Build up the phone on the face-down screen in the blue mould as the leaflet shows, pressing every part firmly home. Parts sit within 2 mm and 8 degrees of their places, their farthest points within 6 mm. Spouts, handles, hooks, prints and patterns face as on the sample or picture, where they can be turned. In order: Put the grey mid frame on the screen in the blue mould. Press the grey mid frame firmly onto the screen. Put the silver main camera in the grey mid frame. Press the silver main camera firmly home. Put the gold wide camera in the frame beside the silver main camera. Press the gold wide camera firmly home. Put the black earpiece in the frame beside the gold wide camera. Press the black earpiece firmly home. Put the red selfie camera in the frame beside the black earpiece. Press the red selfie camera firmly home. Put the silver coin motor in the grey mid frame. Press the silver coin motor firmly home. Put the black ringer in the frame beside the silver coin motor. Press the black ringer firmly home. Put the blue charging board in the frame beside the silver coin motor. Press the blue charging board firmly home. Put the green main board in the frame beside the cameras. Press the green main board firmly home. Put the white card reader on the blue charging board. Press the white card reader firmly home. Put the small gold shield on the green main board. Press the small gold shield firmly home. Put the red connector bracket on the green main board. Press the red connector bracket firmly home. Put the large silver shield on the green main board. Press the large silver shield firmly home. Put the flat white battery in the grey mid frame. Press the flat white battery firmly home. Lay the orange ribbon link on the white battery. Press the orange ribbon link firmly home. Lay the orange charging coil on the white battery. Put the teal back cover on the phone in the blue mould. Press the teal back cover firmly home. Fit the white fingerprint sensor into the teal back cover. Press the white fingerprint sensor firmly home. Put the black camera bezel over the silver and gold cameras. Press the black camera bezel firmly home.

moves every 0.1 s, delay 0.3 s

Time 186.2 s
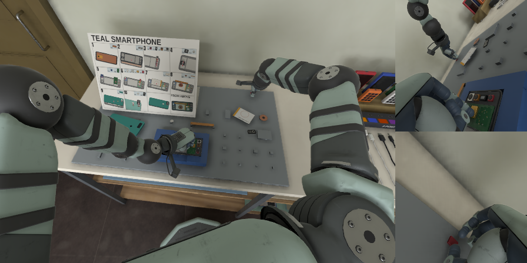C557 R566655404500600500533500594005t515526591i515553591m505537562r492534555e575570324 L496644328523595522433532432000t518463567i515461604m505464562r492467556e442544290 E482557

R500500501 Li499496501
R500501502
R500501502
Li500497501
R500500501
hold
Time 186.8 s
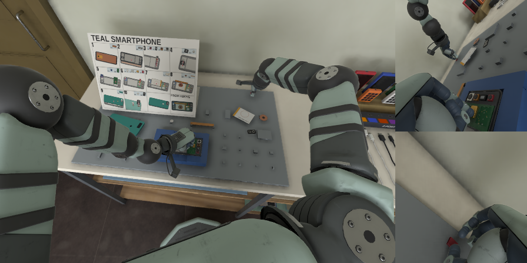C557 R566655404500600500533500594005t515526591i515553591m505537562r492534555e574570324 L496644328523595522433532432000t517463567i515462604m505464562r492467556e442544290 E482557

Li499496501
L499513497
L499508497
L499502498i499495502
L499497498
R500499498 L499493499i499494502
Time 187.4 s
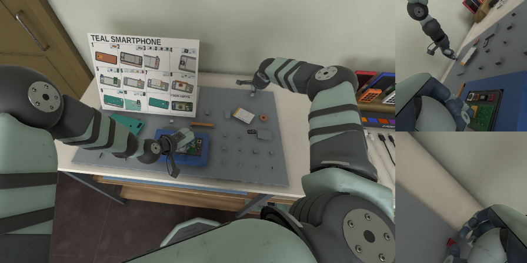C557 R566655404500600500533500594005t515526591i515553591m505537562r492534555e574570324 L496644328522595522433531432000t517463567i515461604m505464562r492467556e442544290 E482557

R499500498 L499490499i499496501
R499501498 L496491501i500501500
R499502498 L494493503i501503499
L495497503
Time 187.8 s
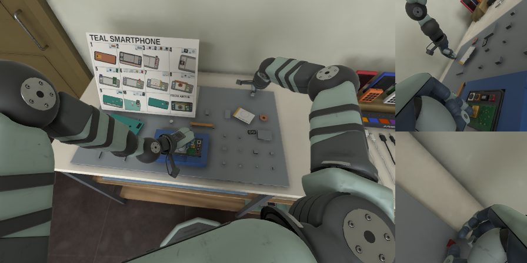C557 R566655403500600500533500594005t515526591i515553591m505537562r492534555e574569322 L495642327521596520432529432000t518463567i514458605m505464562r492467556e442541287 E482557

Rt500499500
Li500501500
hold
R500500498
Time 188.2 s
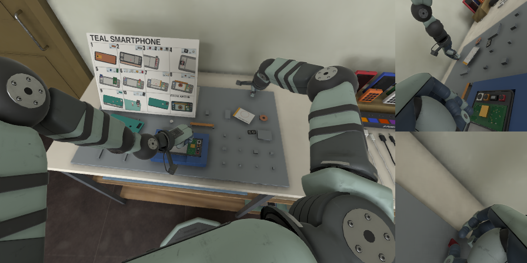C557 R566656404500600500533500594005t515527590i515553591m505537562r492534555e574570322 L494640328521596520432529432000t518463567i515459605m505464562r492467556e442539286 E482557

R500500497t500499501
R500500497
hold
hold
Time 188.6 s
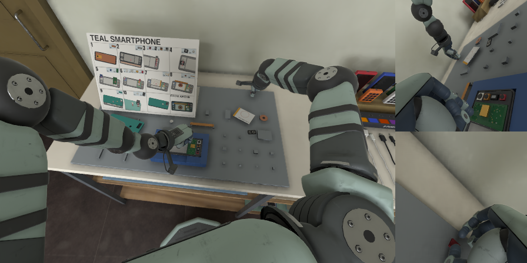C557 R566656403500600500533500594005t515526590i515553591m505537562r492534555e574570322 L494640328521596520432529432000t518463567i515460605m505464562r492467556e442539286 E482557

Rt500501501i500497500
Rt500503501i500495500
Rt500503501
Rt500503501i501495500
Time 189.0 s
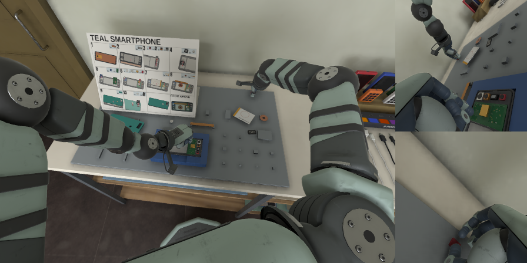C557 R566656403500600500533500594005t515527590i515552591m505537562r492534555e574570322 L494640328521596520432529432000t518463567i515460605m505464562r492467556e442539286 E482557

Ri501495500
Rt500503500i501495500
Ri500501500
Rt500503501 L499499499
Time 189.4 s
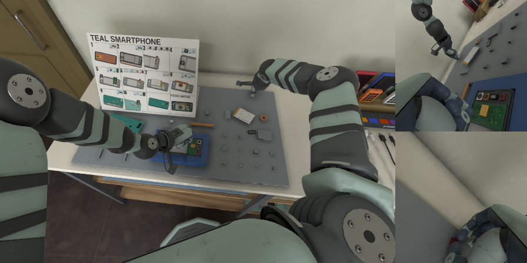C557 R566656403500600500533500594000t515530590i516547592m505537562r492534555e574570322 L494640328521596520432529432000t518463567i515460605m505464562r492467556e442539286 E482557

Rt500503501
Rt500503501
Rt500499500i500499499
Rt500501499i500496498m500500499r500500499
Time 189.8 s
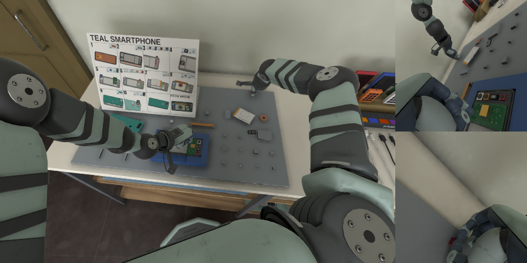C557 R566656403500600500533500594000t515534590i516547592m505537562r492534555e574570322 L494640328521596520432529432000t518463567i515460605m505464562r492467556e442539286 E482557

Rt500502499i500495498m500500497r500500497
Ri501496498
Rm500500497
Rt500501500r500500499
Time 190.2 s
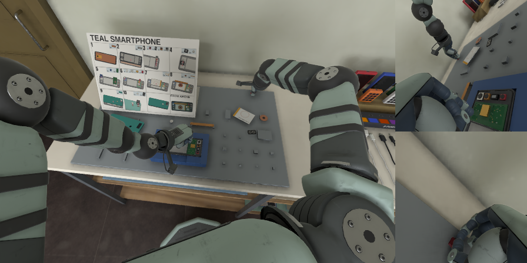C557 R566656403500600500533500594000t515535589i516546591m505537561r492534555e574570322 L494640328521596520432529432000t518463567i515460605m505464562r492467556e442539286 E482557

R499499498t500497501i499501500m500500501r500500501
R499498498t500492501i499506500m500500504r500500503
R499497498t500491501i499508500
R500495499t500491501i499506501
R500493499
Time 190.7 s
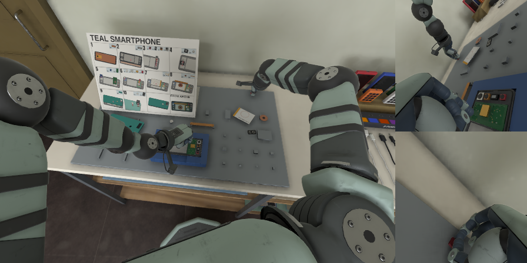C557 R566656403500600500533500594000t515535589i516545591m506537558r492534552e574570322 L494640328521596520432529432000t518463567i515460605m505464562r492467556e441539286 E482557

R500494499t500498500
R499496498
Rt500501500
hold
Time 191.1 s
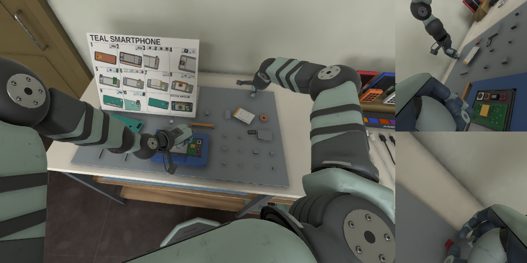C557 R566654403500600500533500594006t515525590i515553592m506537562r492534555e575569322 L493640328521596520432529432000t518463567i515460605m505464562r492467556e441539286 E482557

R500499499
hold
hold
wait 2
R499498497
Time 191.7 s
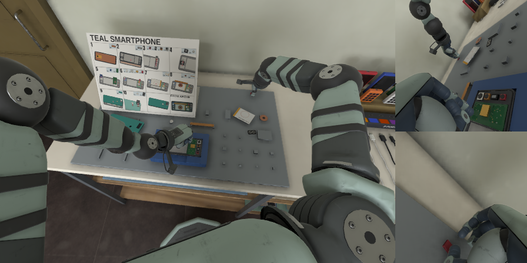C557 R566654403500600500533500594006t515526590i515553592m506537562r492534555e575569322 L493640328521596520432529432000t518463567i515460605m505464562r492467556e441539286 E482557

R499498496
R499498497
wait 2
R499496498
R500495498
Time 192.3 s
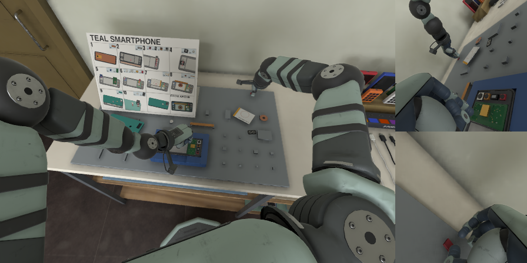C557 R566654402500600500533500594006t515526590i515553592m506537562r492534555e575568322 L493640328521596520432529432000t518463567i515460605m505464562r492467556e441539286 E482557

R501497498
R502501498
hold
R500500498
hold
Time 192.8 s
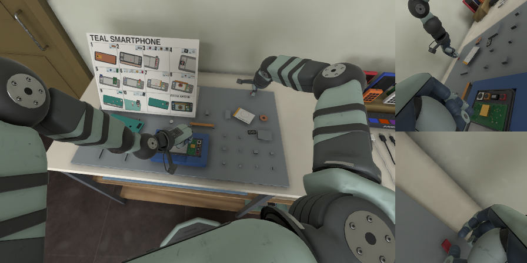C557 R566653402500600500533500594006t515526590i515553592m506537562r492534555e576568321 L494640328521596520432529432000t518463567i515460605m505464562r492467556e441539286 E482557

hold
R498499498501504500500
R497501498501508500500
R496502497500510500500
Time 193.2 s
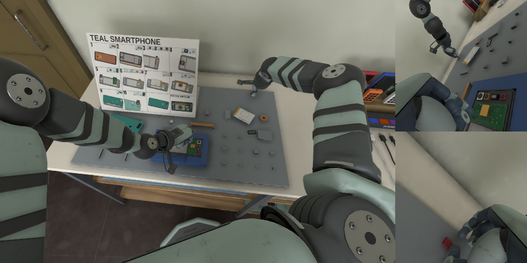C557 R566653402500600500533500594006t515526590i515553592m506537562r492534555e576568321 L493640328521596520432529432000t518463567i515460605m505464562r492467556e441539286 E482557

R497501497500509500500
R498502498500506500500
R500502498
R499502498
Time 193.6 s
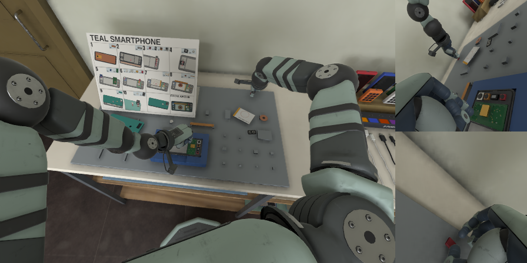C557 R565654402500600500543500590006t515526590i515553592m506537562r492534555e573569322 L493640328521596520432529432000t518463567i515460605m505464562r492467556e441539286 E482557

R499501498
hold
hold
R500499498
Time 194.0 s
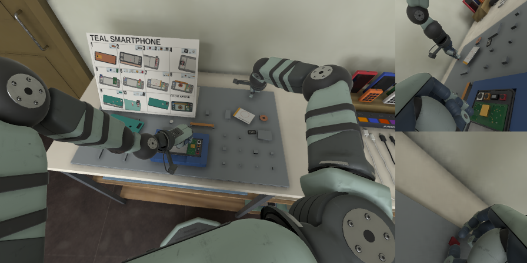C557 R565656402500600500547500588006t515526590i515553592m506537562r492534555e571570323 L494640328521596520432529432000t518463567i515460605m505464562r492467556e441539286 E482557

Rt500501500i500498500
Rt500504500i501495500
R499499499i501495500
Ri501494500
Rt500503500i500495499
Rt500500499i500498498
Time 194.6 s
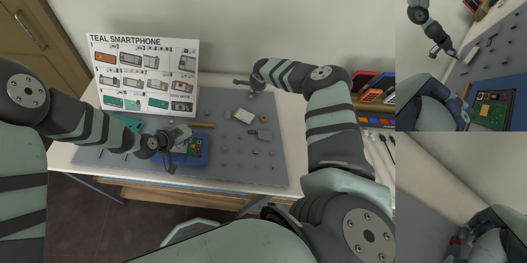C557 R565656402500600500547500588004t515527590i515551592m506537562r492534555e571570323 L494640328521596520432529432000t518463567i515460605m505464562r492467556e441539286 E482557

Rt501503498i501496497m500500498r500500498
Rm500500497
Rt501505498i501495498r500500497
Rt500505498m500500497
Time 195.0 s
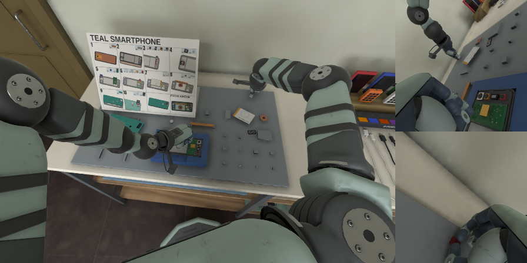C557 R565656402500600500547500588001t514528591i515548593m506537562r492534555e571570323 L494640328521596520432529432000t518463567i515460605m505464562r492467556e442539286 E482557

Rr500500498
Rm500500497r500500498
hold
R500498498m500500498r500501498 L499498498
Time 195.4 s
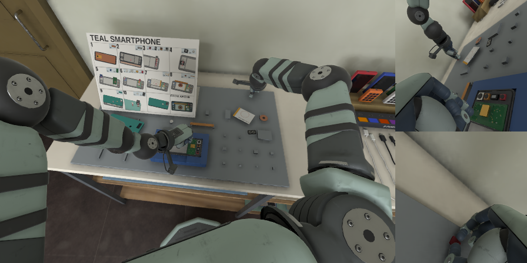C557 R565656402500600500547500588001t515528590i516547592m506537559r492534552e571570323 L494640328521596520432529432000t518463567i515460605m505464562r492467556e441539286 E482557

R500495498 L496494496499500501500
R499491497500499500500 L492488493498500502500
R495486493500496500500m500501499r500501499 L483486487496500504500
R489483488500492499500e512489495 L474487481494500506500
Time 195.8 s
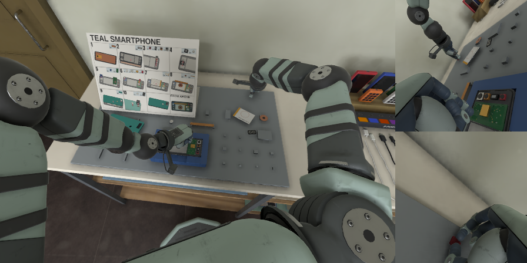C557 R565656402500600500547500588001t515528591i516547592m506537556r492534550e571570323 L493640328521596520432529432000t518463567i515460605m505464562r492467556e441539286 E482557

R481483480500487499500 L467490476493499507500
R473485473500482499500 L463494473492500508500
R469488468500479499500 L465498474492500508500
R468490467499477499500 L470502478493500507500
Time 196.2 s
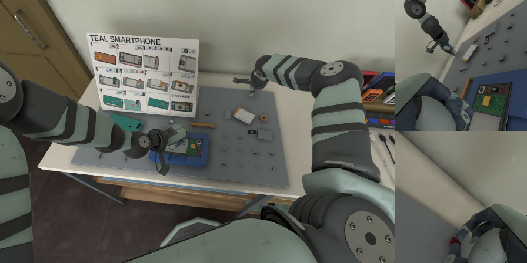C557 R563651399501600500541500591002t514528591i516547592m506538555r492535549e575566321 L487635323515598514431521431000t518463567i515460605m505464562r492467556e440530281 E482557

R469492468499476499500 L478505484495500504500
R469494468499475499500 L485506489497500503500
R470495469499476500500e512498492 L492504494
R471495470499476500500e511500493
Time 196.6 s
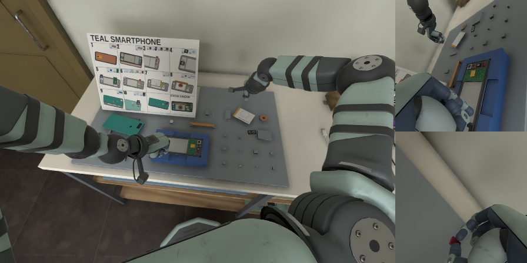C557 R551646388502600500512499599002t514528591i516547592m506538554r492536548e584560317 L472635313504600504429505429000t518463567i515460605m505464562r492467556e437523275 E482557

R471496470499475499500
R471496470498476499500
R471498469498476499500
R471498470499476499500
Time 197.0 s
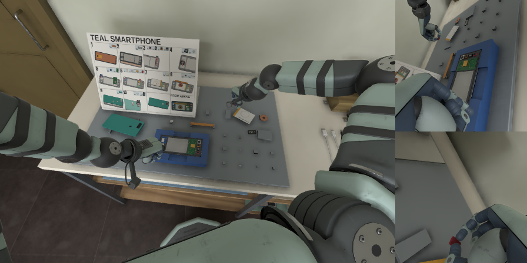C557 R538644374503600500476501597002t514528591i516547592m506538554r492536548e590557313 L468636310501600501429501429000t518463567i515460605m505464562r492467556e435523274 E482557

R471498470499476499500
R471498470498476499500
R470499469498476500500e490500506
R469500468498476500500e489500507
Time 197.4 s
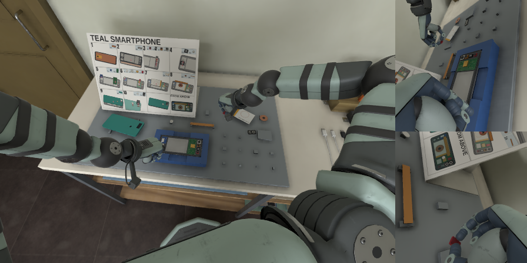C557 R526643362505600500443503582002t514528591i516547592m506538554r492536548e590556312 L468636310501600501429501429000t518463567i515460605m505464562r492467556e435523275 E482557

R468500467498476499500e484499509
R467501466498476499500
R468502467498479499500
R471504470499482500500
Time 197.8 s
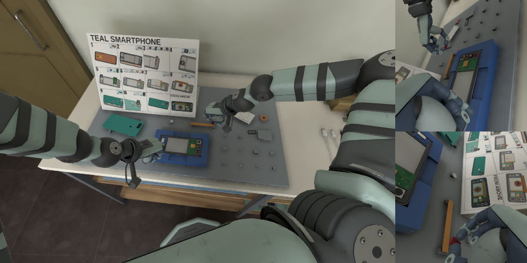C557 R514643349506600499418505556002t514528591i516547592m506538554r492536548e587555314 L468636310501600501429501429000t518463567i515460605m505464562r492467556e435523275 E482557

R479505478499487500500
R486506485499491500500
R493504492
R498501497500499500500
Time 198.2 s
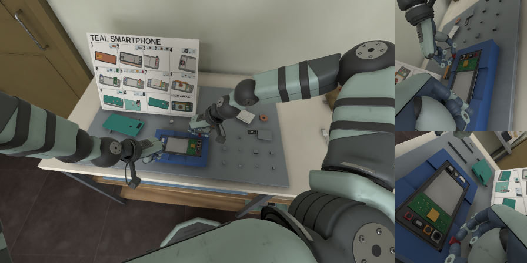C557 R501644335508600499404508527002t514528591i516547592m506538554r492536548e578554318 L468636310501600501429501429000t518463567i515460605m505464562r492467556e436523275 E482557

hold
R500499499
hold
hold
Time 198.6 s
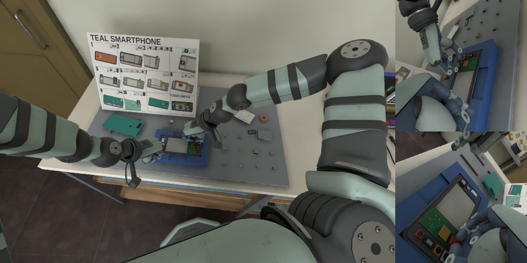C557 R497646332508600499402508519002t514528591i516547592m506538554r492536548e574554320 L468636310501600501429501429000t518463567i515460605m505464562r492467556e436523274 E482557

hold
R500499500
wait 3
R499500499498501500500
R499501500496503499500
R500501499497502499500
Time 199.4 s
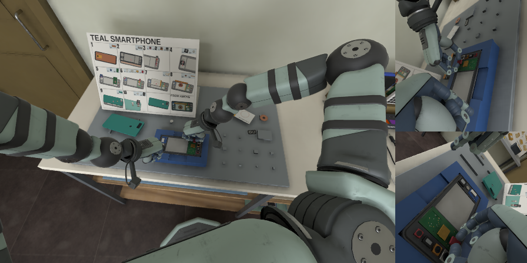C557 R497646332508600499402508519002t514528591i516547592m506538554r492536548e574554320 L468636310501600501429501429000t518463567i515460605m505464562r492467556e435523275 E482557

R500500499
R500500499
R500501499
R500502498
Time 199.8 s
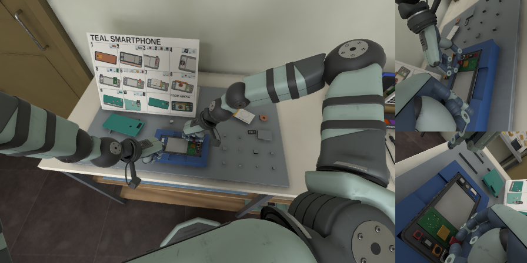C557 R497646332509599495403510521002t514528591i516547592m506538554r492536548e573554320 L468636310501600501429501429000t518463567i515460605m505464562r492467556e436523274 E482557

hold
hold
R499500499
Rt502505498
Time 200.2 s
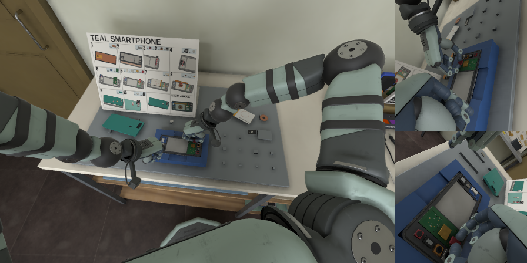C557 R497647332509599495403510521002t514528591i516547592m506538554r492536548e573555321 L468636310501600501429501429000t518463567i515460605m505464562r492467556e435523275 E482557

hold
Rt501504498i500497498
Rt500501499i500499499
Rt499500500i500501500
Rt499499500
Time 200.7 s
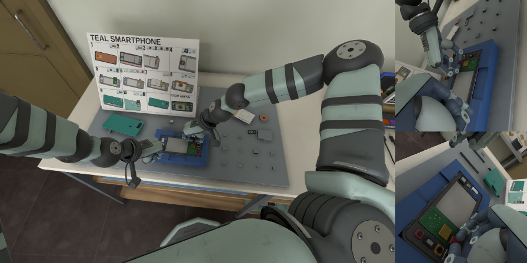C557 R497647332509599495403510521002t515528591i516547592m506538554r492536548e573555321 L468636310501600501429501429000t518463567i515460605m505464562r492467556e435523274 E482557

Ri500502500
Rt500497500i500505500m500499503r500499502
Rt500498500i499504500m500499505r500499504
Rt501500500m500499506r500499505
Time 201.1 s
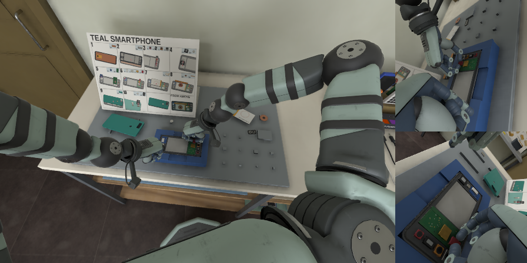C557 R497647332509599495403510521002t514528591i516548592m506538554r492536548e573555321 L468636310501600501429501429000t518463567i515460605m505464562r492467556e436523275 E482557

Rt500501500r500499504
Rm500500503r500499503
hold
hold
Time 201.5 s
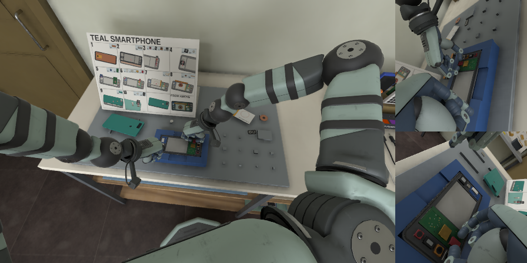C557 R497647332509599495403510521006t514526591i515552592m506537559r492534552e573555321 L468636310501600501429501429000t518463567i515460605m505464562r492467556e436523275 E482557

Lt500500502i499497501
Lt499502515i498485503
Lt498516532i498468503
Lt496536534i499459499
Lt496544520i500465496
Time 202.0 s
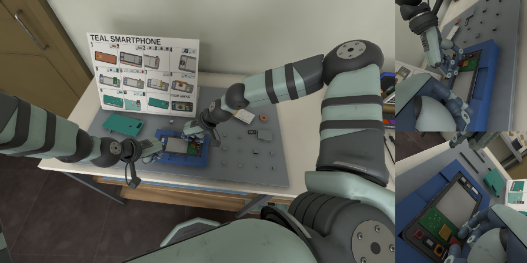C557 R497647332509599495403510521005t514527591i515552592m506536562r492533555e573555321 L468636310501600501429501429000t517463569i514458605m505464562r492467556e436523275 E482557

hold
Lt499517498
hold
hold
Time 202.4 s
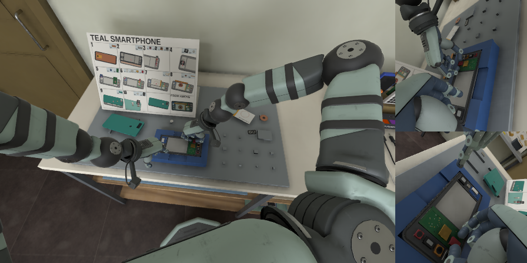C557 R497647332509599495403510521005t514527591i515552592m506536562r492533555e573555321 L468636310501600501429501429046t513500605i513418606m505464562r492467556e436523275 E482557

hold
R500496499 L493497501500499500500i500501500
R500493499500500502500 L485494504500497500500t500496501i500504500
R501491498501500505500 L474494507500495500500t500493501i500507496
R501492498503500509500 L465497510500493500500t500491498i500507491
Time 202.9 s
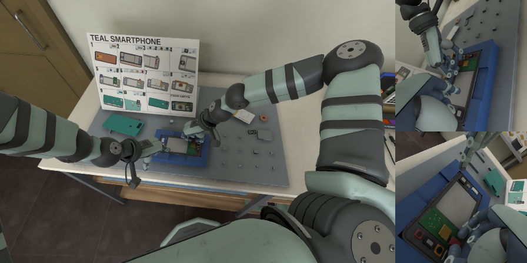C557 R497647332509599495403510521005t514527591i515552592m506536562r492533555e573555321 L468636310501600501429501429059t512510603i513414605m505464562r492467556e435523274 E482557

R502492498504500513500 L457500513500491500500t500490493i500507488
R503492498505500515500 L453502515500489500500t500489489i500506489
R505492498505500515500 L450504515499488500500t500490488i500508493
R505493498504499514500 L450505515499488500500t501490493i501509497
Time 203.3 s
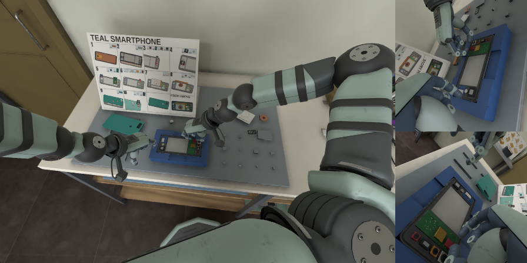C557 R497644332499600497402499521005t514527591i515552592m506536562r492533555e578555319 L456634315501600501436501423044t513502603i513426600m505464562r492467556e430523272 E482557

R505495499503499511500 L449506515500487500500t501490496i501510499
R504497498502500508500 L450508515500486500500t501490499i501505500
L450510515500487501500t500496499i500505500
L451511515500487501500i501504500
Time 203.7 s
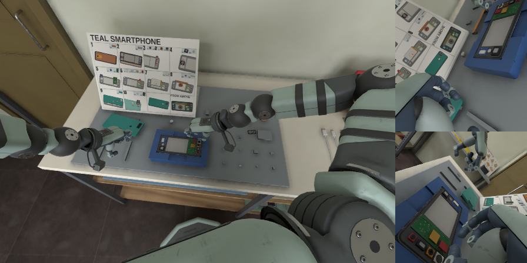C557 R498641332478597504405477520005t514527591i515552592m506536562r492533555e590562313 L434636322501600500450501413026t513488591i513436592m505464562r492467556e419526271 E482557

R500500499500500500500 L451513515500488500500i500503500
L454515515501489500500t500499500
L459518513501490501500t501496500
L466520510500491501500t500499500i500501500
